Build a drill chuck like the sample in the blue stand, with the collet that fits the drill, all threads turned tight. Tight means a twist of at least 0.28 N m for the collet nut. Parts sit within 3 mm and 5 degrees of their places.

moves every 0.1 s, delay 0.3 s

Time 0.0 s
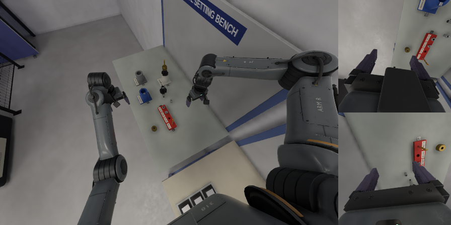C564 R540661346500600500411500455094e600564315 L425648332500600500589500546094e445619248

hold
B500500502
B500500508
B500500517
B500500525
B500501533
B500501540
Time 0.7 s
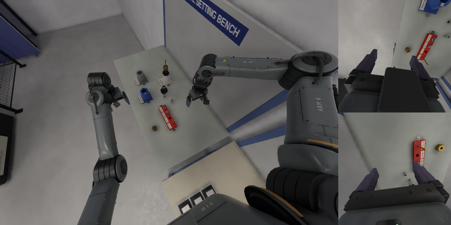C564 R539661346500600500411500454094e600564315 L424648331500600500589500546094e445619247

B500500547
B500500553
B500501560
B500501565
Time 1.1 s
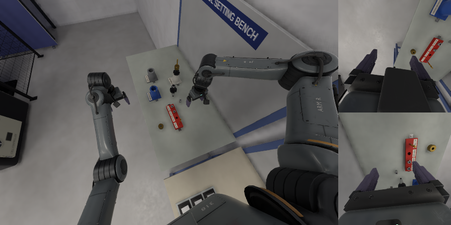C565 R539662345500600500411500454094e602565313 L425649330500600500589500546094e446620247

B500501569
B500501573
B500501577
B500501579
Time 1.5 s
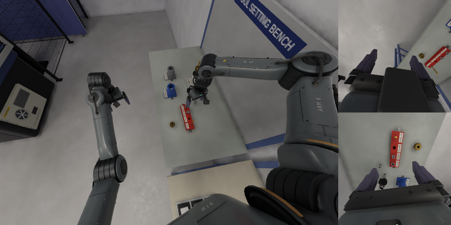C564 R545655346500600500410500456094e605558314 L430643333500600500590500544094e449614248

B500501580
B500501580
B500501580
B500501579
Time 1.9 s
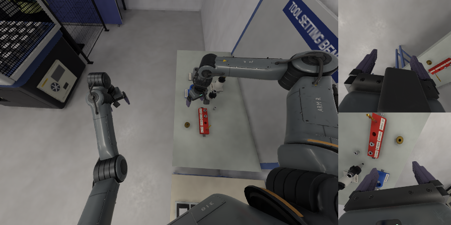C564 R535659346500600500412500452094e600562314 L421647328500600500588500548094e445618246

B500501577
B500501574
B500500571
B500500567
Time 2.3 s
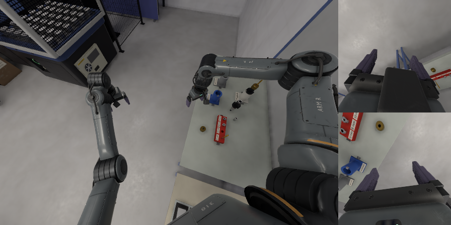C564 R541661347500600500411500455094e601564315 L426648333500600500589500545094e445619248

B500501561
B500501555
B500501549
B500500543
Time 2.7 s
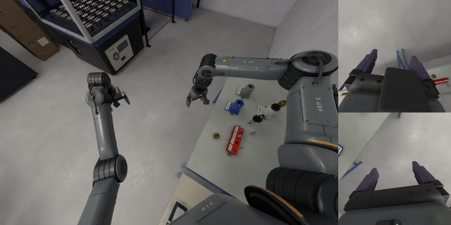C564 R540659345500600500411500454094e600562314 L426646330500600500589500546094e445617246

B500500535
B500500527
B500501520
B500501512
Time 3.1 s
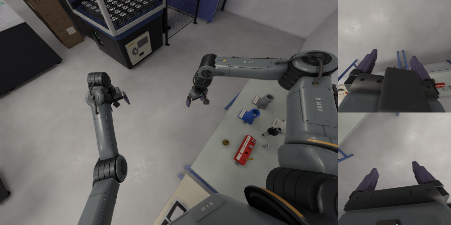C565 R541659350500600500411500454094e603562319 L426646335500600500589500546094e448617252

hold
hold
R516499496500500500470
R532498491500499500500
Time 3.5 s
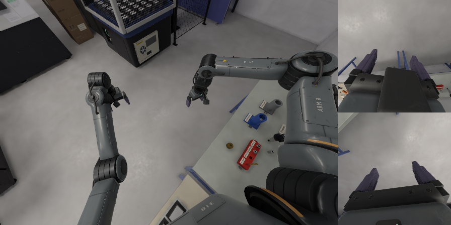C564 R539663343500600500411500455094e599566312 L424650329500600500589500545094e444621245

R547498486500498500500
R555498484500498500500
R558497483500498500500
R559497483
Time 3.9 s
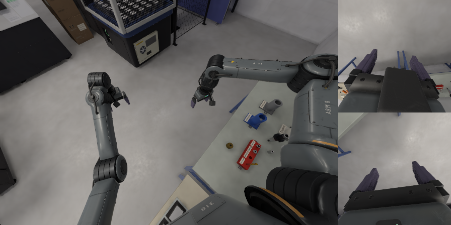C564 R549663341500600500411500454087e606566309 L425651329500600500589500545094e444621245

R559498483500499500500
R559498483500498500500
R558497483
R558497483499498499500
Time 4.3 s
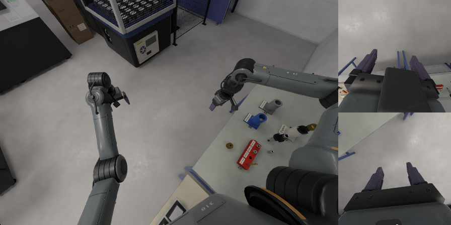C564 R572661334500600500412500452064e627569293 L425650329500600500589500545094e444621245

R559498483499498499500
R558498483500498500500e519500456
R559498483500498500500e515489459
R560498483e510480465 Le500500500
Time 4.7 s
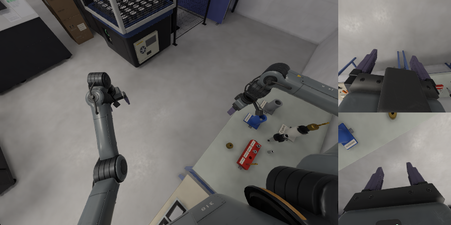C564 R598660327500600500414500449064e642573272 L425651329500600500589500545094e444621245

R559497484500499499500e507472470
R558497483500498499500e503468476
R558497484500498500500e501474481
R559497484500498500500
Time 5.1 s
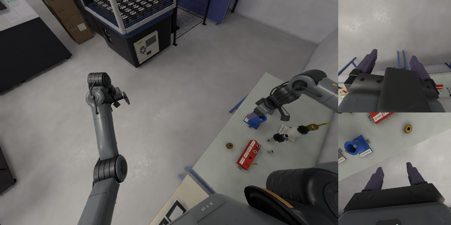C564 R628660318500600500415499447064e649570254 L425651329500600500589500545094e444622245

R559497484501498500500
R559497482
R559497482500498499500
R559497483
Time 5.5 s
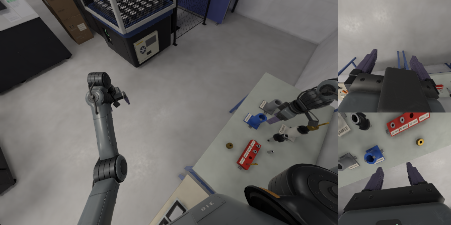C564 R654658311500600500417500444064e650559245 L425651329500600500589500545094e444621245

R558498483500498500500
R556498484
R546498487500499499500
R533498491500499499500
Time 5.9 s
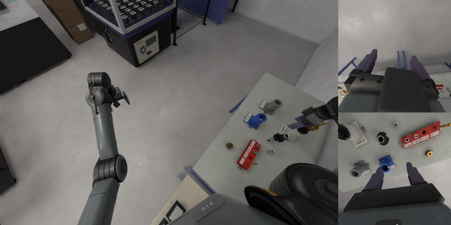C564 R680656303500600500419500442064e650556243 L425651329500600500589500545094e444621245

R518500495
R506502498
R500502500
hold
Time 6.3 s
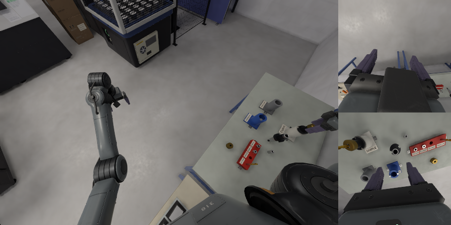C564 R698656298500600500420500440064e649557249 L425651329500600500589500545094e444621245

hold
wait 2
R499500501
hold
hold
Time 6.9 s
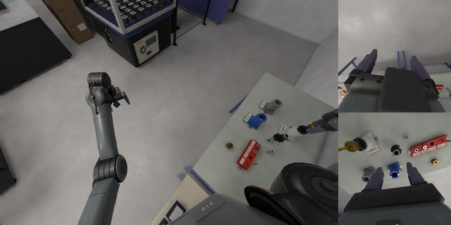C564 R699656298500600500420500440064e649557249 L425651329500600500589500545094e444621245

hold
R500502500e500504501 L500502500
R500507500e500510500 L500507500e500507500
R500514500e500516500 L500514500e500514500
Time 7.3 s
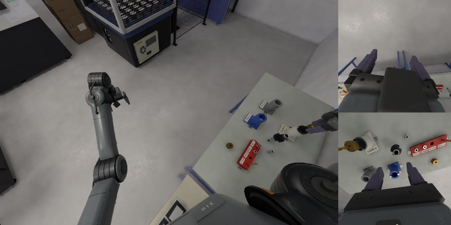C564 R699656298500600500420500440064e649557249 L425651329500600500589500545094e444621245

R500520500e500520500 L500520500e500520500
R499525500e500524501 L500525499e500523499
R500526500e500523501 L500525500e500522499
R500524500e500522501 L500524500e500521499
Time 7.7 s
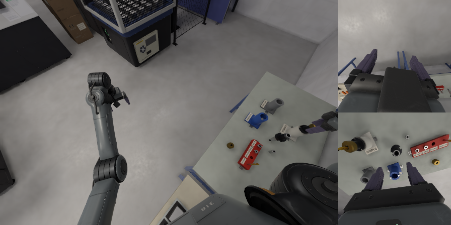C564 R701653299500600500419500441064e650554250 L426648333500600500590500545094e445617248

R500521500e500520500 L500521500e500520500
R500519500e500519500 L500519500e500520500
R500519500e500520500 L500519500e500520500
R500519500e500520500 L500520500e500520500
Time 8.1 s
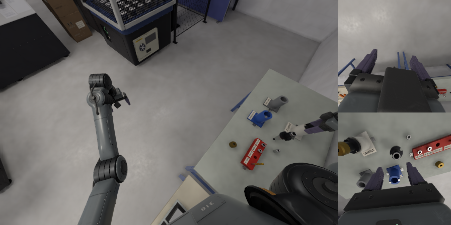C565 R701655299500600500420500440064e651555251 L427650330500600500589500545094e446618245

R500519500e500520500 L500519500e500520500
R500519500e500520500 L500519500e500520500
R500516500e500518499 L500515500e500519501
R500509500e500513499 L500509500e500514501
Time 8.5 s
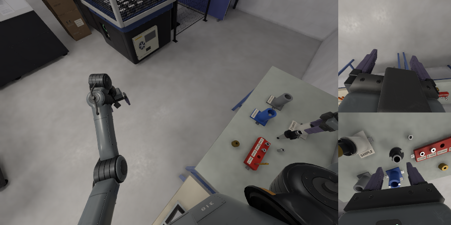C564 R701655302500600500421500439064e652556253 L426650329500600500588500547094e447619244

hold
hold
hold
hold
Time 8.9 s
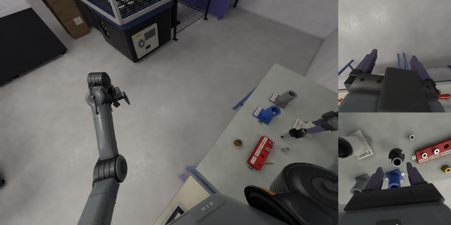C564 R702653298500600500420500440064e653555249 L428647328500600500589500546094e447618244

hold
R498511495
R496523490
R497531492
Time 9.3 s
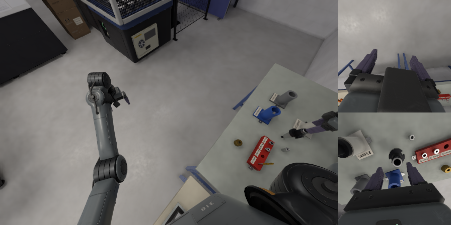C564 R703653298500600500420500440064e653555249 L428647328500600500589500546094e447618244

R499534498500500500460
R500528501500500500460
R500520500500500500460
R500510500
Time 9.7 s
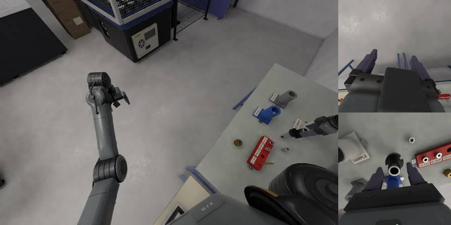C564 R701664295500600500420500440064e653558248 L428647328500600500589500546094e447618244

R500503500
R501500500500500500460
R500500500500500500464
hold
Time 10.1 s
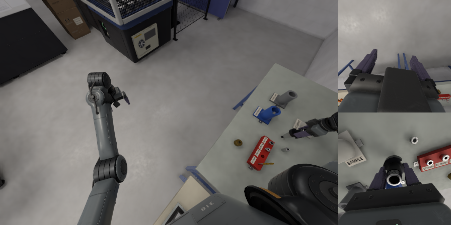C564 R701671295500600500420500440041e653562251 L428647328500600500589500546094e447618244

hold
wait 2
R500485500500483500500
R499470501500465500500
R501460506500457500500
